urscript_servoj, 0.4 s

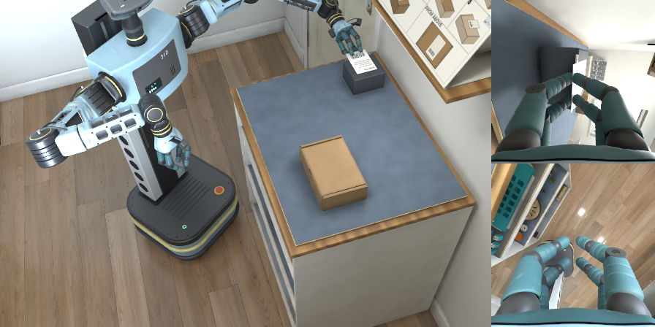R joints 130 65 -110 129 -77 87 -28, 398 -217 164, 21 0 -98, 0 -100 0, 8, tips 18 -12 131, 19 12 131, -19 12 131, -19 -12 131. L joints 117 83 -148 57 14 56 -106, 537 583 90, 85 -44 -31, 27 -14 95, 0, tips 18 5 130, 19 -5 131, -19 -5 130, -19 6 130. Torso joints 621. Base. Camera 1281 -795 1422, -44 43 -78, 78 62 -10
servoj([2.2776, 1.1289, -1.9223, 2.2522, -1.3474, 1.5208, -0.4903]) # right
rq_move(237) # right
set_thumb([0.018, -0.012, 0.131]) # right
set_index([0.019, 0.012, 0.131]) # right
set_middle([-0.019, 0.012, 0.131]) # right
set_ring([-0.019, -0.012, 0.131]) # right
servoj([2.0459, 1.4515, -2.5748, 0.9931, 0.2486, 0.9694, -1.8578]) # left
rq_move(255) # left
set_thumb([0.018, 0.005, 0.130]) # left
set_index([0.019, -0.005, 0.131]) # left
set_middle([-0.019, -0.005, 0.130]) # left
set_ring([-0.019, 0.006, 0.130]) # left
set_torso([0.621])
set_base([0.000, 0.000, 0.0000])

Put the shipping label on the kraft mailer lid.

servoj([2.2787, 1.1292, -1.9215, 2.2536, -1.3462, 1.5218, -0.4891]) # right
rq_move(238) # right
set_index([0.019, 0.013, 0.131]) # right
set_ring([-0.019, -0.011, 0.131]) # right
servoj([2.1574, 1.5042, -2.5556, 1.0264, 0.0824, 0.9591, -1.7473]) # left
rq_move(254) # left
set_thumb([0.018, -0.013, 0.119]) # left
set_index([0.019, 0.024, 0.110]) # left
set_middle([-0.019, 0.022, 0.112]) # left
set_ring([-0.019, -0.021, 0.113]) # left
set_base([0.000, 0.000, 0.0003])
